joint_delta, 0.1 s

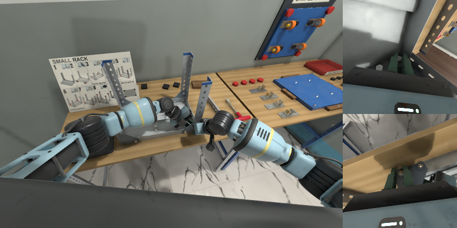R joints 64 32 -67 101 44 -69 47, 512 -96 22, 37 28 -89, -28 94 18, 18. L joints 78 9 -80 57 106 -49 -142, 545 -78 25, -3 -73 -68, 20 -67 72, 12. Torso joints 477. Base. Head 5 49. Camera 142 6 575, 66 5 -75, 8 -100 0

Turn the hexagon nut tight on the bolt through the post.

R562401384479324291549509 L500501501501501500500488 B500500500 E500500
